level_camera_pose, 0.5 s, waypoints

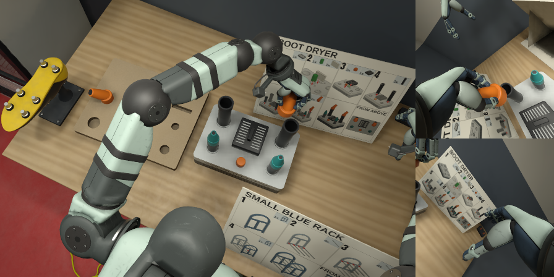R 453 750 287, 0 100 0, 24 0 97, 81, tips 13 -10 103, 18 89 104, 3 90 105, -11 90 102. L 222 818 403, -3 99 -11, -98 -1 19, 28, tips 14 -18 104, 17 -57 105, 3 -60 106, -10 -58 102. Base. Camera 1124, 1 94 35, 100 -1 0
R613688322500600500524500597081t500500500i500500500m500500500r500500500 L555705351497599489402499519028t500500500i500500500m500500500r500500500 B500500500

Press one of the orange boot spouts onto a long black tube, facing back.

L562712345496599489408501538013t500486497i500504499m501508498r500501500
